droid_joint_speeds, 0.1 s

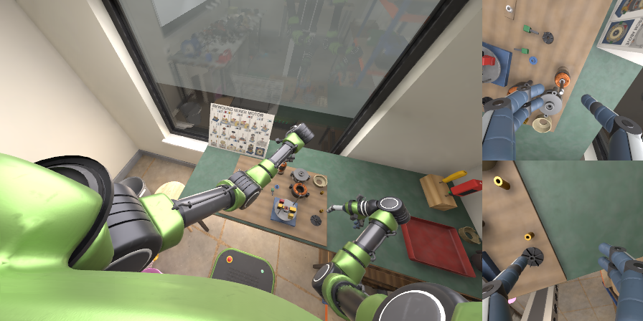R joints 33 6 98 40 -111 85, 454 -387 109, -1 -3 -100, -26 -96 3, 108, tips 0 -63 145, 12 62 146, -12 62 146. L joints -29 41 59 -27 -72 -134, 687 -66 199, -2 0 -100, 97 26 -2, 56, tips 0 37 146, 12 -36 147, -12 -36 147. Torso joints 767. Base. Camera 103 19 912, 54 17 -82, 29 -96 0

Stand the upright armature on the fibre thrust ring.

[0.00, 0.00, 0.00, 0.00, 0.00, 0.00, 0.14, 0.000, 0.000, 0.000, 0.000, 0.000, 0.000, 0.000, 0.000, 0.000, -0.01, -0.01, -0.26, -0.04, 0.24, 0.14, 0.56, 0.000, 0.000, 0.000, 0.000, 0.000, 0.000, 0.000, 0.000, 0.000, -0.001, 0.000, 0.000, 0.00]
